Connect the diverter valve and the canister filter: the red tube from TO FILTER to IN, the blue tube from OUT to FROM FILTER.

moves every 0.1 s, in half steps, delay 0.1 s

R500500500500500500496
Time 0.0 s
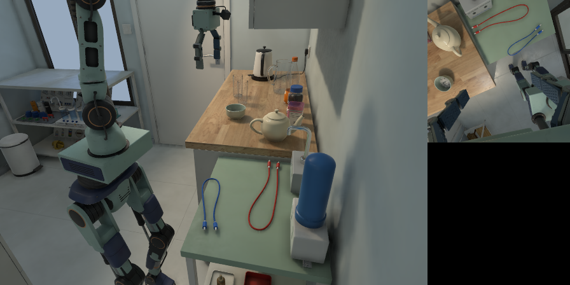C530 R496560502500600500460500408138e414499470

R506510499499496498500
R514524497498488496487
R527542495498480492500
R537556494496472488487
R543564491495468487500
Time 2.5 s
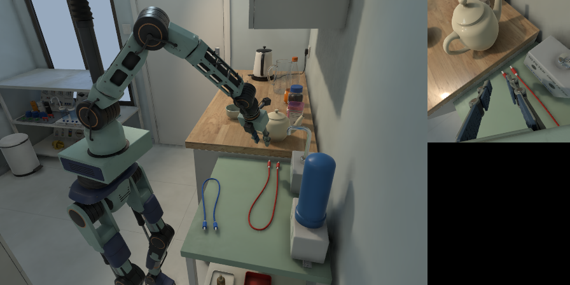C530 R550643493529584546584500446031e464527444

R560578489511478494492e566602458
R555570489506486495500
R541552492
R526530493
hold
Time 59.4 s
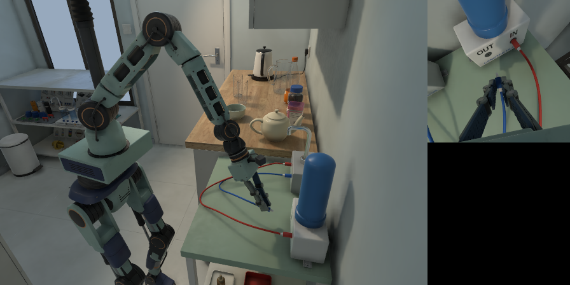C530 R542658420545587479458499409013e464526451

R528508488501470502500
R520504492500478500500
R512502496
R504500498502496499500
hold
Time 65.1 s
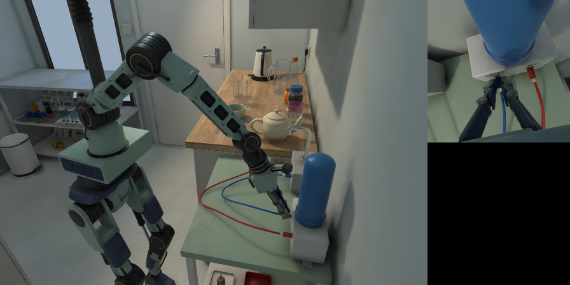C530 R556660413546588489477500403013e462536424

R518496495e505504502
Re505502504
R512496498
R506498499
R500498500
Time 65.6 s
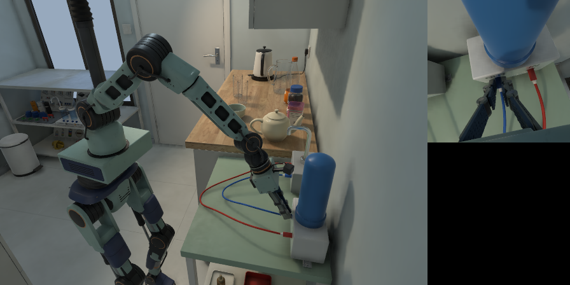C530 R556660413546588489477500403013e462536424

R496500502
R495500503
hold
hold
R498500501500500500516
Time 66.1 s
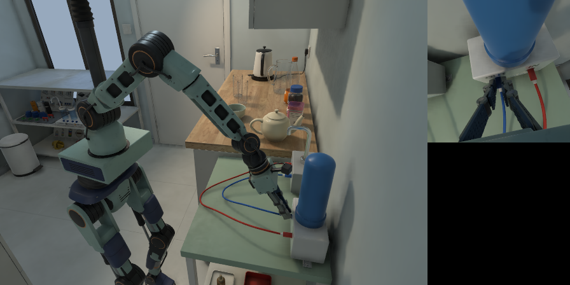C530 R556660413548587489477500403013e462535426

R500500500
hold
hold
hold
hold
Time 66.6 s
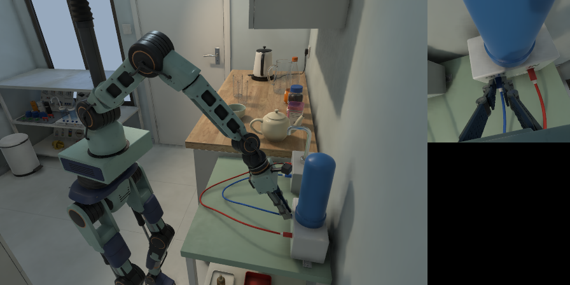C530 R556660413548587489477500403025e462535426

hold
hold
R492482502
R482462505500500500506
R468440508
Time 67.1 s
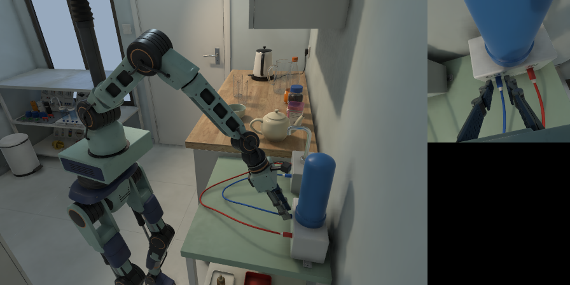C530 R555656413548587489477500403030e460531426

R452430512500500500516
R438430515
R431434518501500502514
R430438517
R431442516501500502508
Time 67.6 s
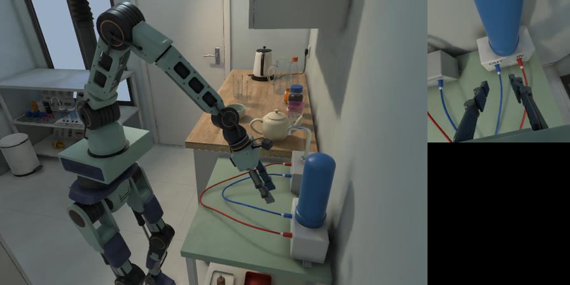C530 R538637417548587488476500403055e442515431

R445454515e436464507
R463470511
R482486505
hold
hold
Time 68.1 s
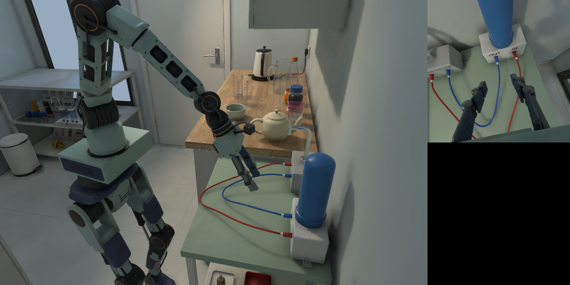C530 R530630420548587489476500403060e431509433

hold
hold
R500500500
hold
hold
